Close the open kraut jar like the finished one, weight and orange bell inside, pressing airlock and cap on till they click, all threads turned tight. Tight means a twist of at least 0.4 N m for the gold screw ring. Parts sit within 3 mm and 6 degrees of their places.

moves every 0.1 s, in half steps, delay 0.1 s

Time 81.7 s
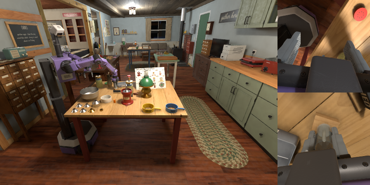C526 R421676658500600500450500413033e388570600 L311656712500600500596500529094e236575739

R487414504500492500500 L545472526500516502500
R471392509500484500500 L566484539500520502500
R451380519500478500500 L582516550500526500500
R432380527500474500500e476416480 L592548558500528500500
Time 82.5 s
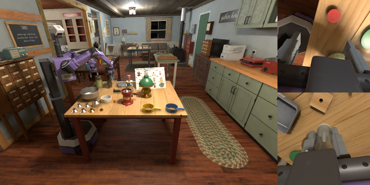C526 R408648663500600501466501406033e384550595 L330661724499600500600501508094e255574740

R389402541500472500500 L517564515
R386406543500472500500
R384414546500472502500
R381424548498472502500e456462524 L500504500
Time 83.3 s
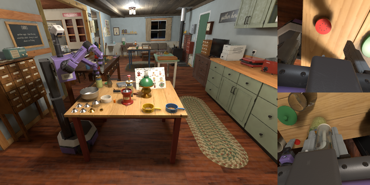C526 R374622677500600500494500400033e371536600 L335673727500600501600500498094e261580739

R405528556500476502500
R432544541500480502500
R462538523
hold
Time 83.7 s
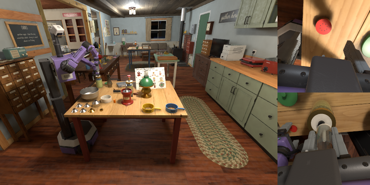C526 R358624686500600499507499400033e365537609 L334673728500600501600500498094e261580739

R494510503
hold
hold
R500500500
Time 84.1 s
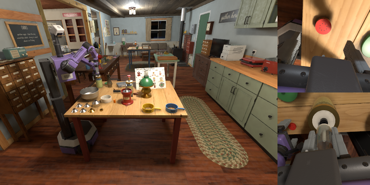C526 R356627688500600500510500400033e364538611 L335673727500600501600500498094e261580739

hold
R500504500
R500508498
R498514498
R498516498e507508503
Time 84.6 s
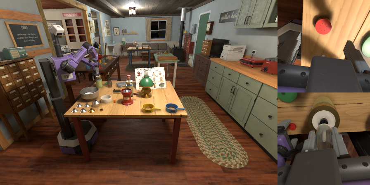C526 R356628688500600500509500400033e364539612 L334673727500600501600500498094e261580739

R498516500
R500516500
R500516500
R500516500
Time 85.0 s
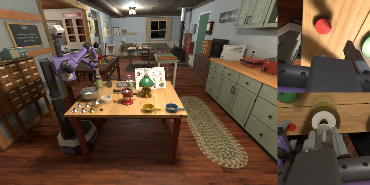C526 R355630688500600500509500400033e365540612 L335673728500600501600500498094e261580739

R500516500
R500516500
R500516500
R500516500
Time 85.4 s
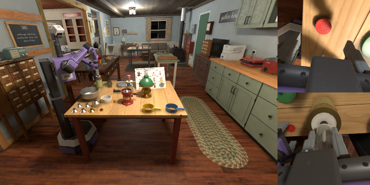C526 R356633688500600500509500400033e365541613 L334673727500600501600500498094e261580739

R500516498
R500514498
hold
hold
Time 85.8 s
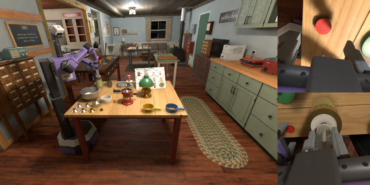C526 R356635687500600500509500400033e365542614 L335673727500600501600500498094e261580739

hold
hold
R498508500
R498516500
R500522500
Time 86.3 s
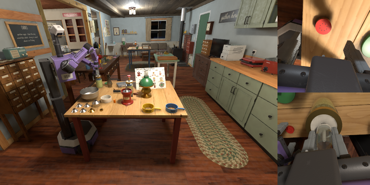C526 R355636688500600500509500400033e365542614 L335673727500600501600500498094e261580739

R500526500
hold
R500526500
hold
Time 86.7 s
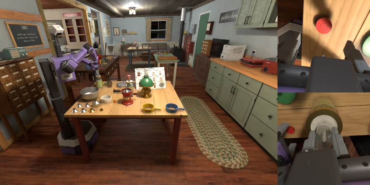C526 R356636688500600501509501400033e365542614 L334673727500600501600500498094e261580739

hold
R500512500 L501514514
R500502500e506504497 L500530524498500500486
R500500500 L499550529
R498500500500500500519 L498564525500500500474
L499564516
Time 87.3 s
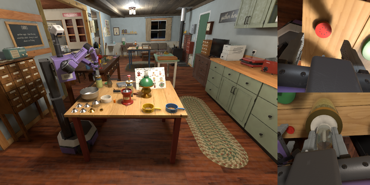C526 R356636688500600500509500400033e365542614 L334676730500600500600500498080e261582739

L498556509
L499536504
hold
hold
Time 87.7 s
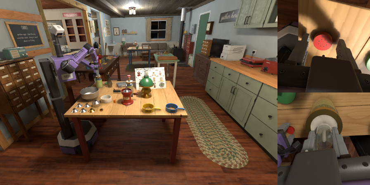C526 R355636688500600501509501400048e365542614 L334685732500600500600500498060e264586739

hold
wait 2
L500502500
hold
hold
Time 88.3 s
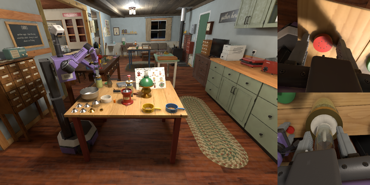C526 R355636688500600500509500400052e365542614 L334686732500600501600500498060e264586739

R502474500
R502448498
R503420495500502500500
R507410484500504500500e497462462
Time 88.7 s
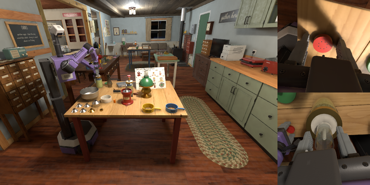C526 R356634688500600501509500400052e365541613 L334686732500600501600500498060e264586739

R521420462500508500500e508460446
R537438434498512500521e519460425
R554464405498516500500e528462407
R566486384498520500522e532466395
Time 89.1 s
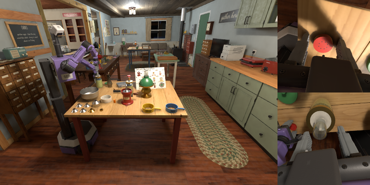C526 R358621683500600501506501400072e365535606 L334686732500600501600500498060e264586739

R572506371498520500500e534474386
R575518366500522500500e534482384
R575528366498520500500e532492384
R575534366498522500500e528500387
